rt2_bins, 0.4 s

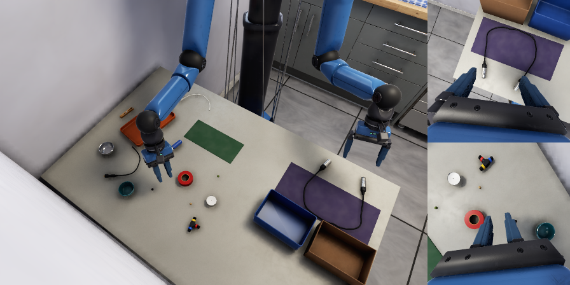R 619 -327 937, 39 16 -91, 60 -79 12, 28. L 518 354 1003, 43 -2 -90, -29 -95 -12, 94. Base. Camera 1033 -89 1857, -52 -7 -85, -10 99 -2

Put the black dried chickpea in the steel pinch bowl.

0 136 105 115 142 131 73 178 128 128 128 128 128 128 0 128 128 128
